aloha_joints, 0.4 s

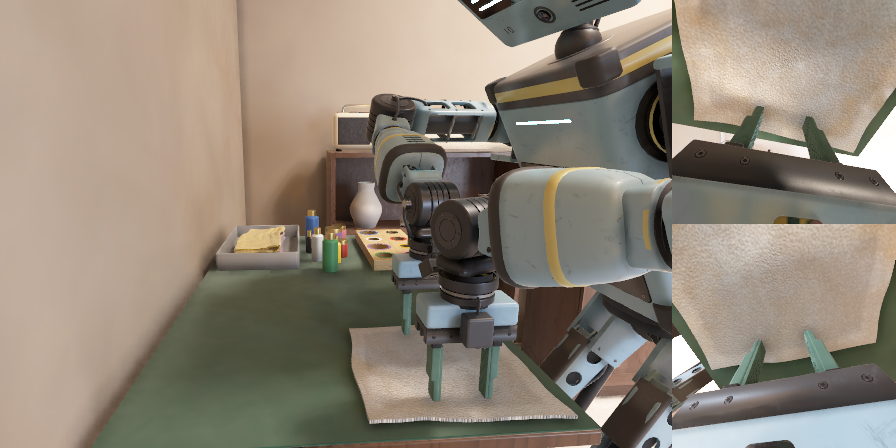R joints 119 -5 -116 94 91 -64 8, 380 83 24, 0 0 -100, 100 0 0, 55. L joints 98 60 -95 125 -109 79 -23, 387 264 25, 0 0 -100, -100 -1 0, 56. Torso joints 411. Base. Camera 585 731 338, -8 -98 -21, -100 8 0
[1.717, 1.054, -1.654, 2.176, -1.901, 1.374, -0.402, 0.51, 2.077, -0.095, -2.021, 1.640, 1.595, -1.118, 0.148, 0.50, 0.411, 0.000, 0.000, 0.000]

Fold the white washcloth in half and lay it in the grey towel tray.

[1.712, 1.053, -1.656, 2.173, -1.908, 1.369, -0.401, 0.51, 2.071, -0.097, -2.024, 1.637, 1.590, -1.115, 0.147, 0.50, 0.411, 0.000, 0.000, 0.000]
